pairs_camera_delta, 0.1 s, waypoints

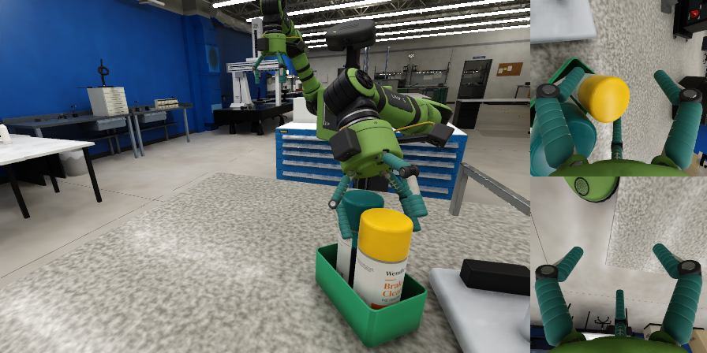R 30 -318 870, 3 94 33, 35 30 -89, 102. L 164 69 325, 12 90 -42, 7 -43 -90, 102. Camera 350, -3 -94 -34

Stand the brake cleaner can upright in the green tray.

R: position x=+0 y=+0 z=+0 grip=+1 | L: position x=-5 y=-41 z=+19 rotation rx=-0.1 ry=+0.3 rz=+0.2
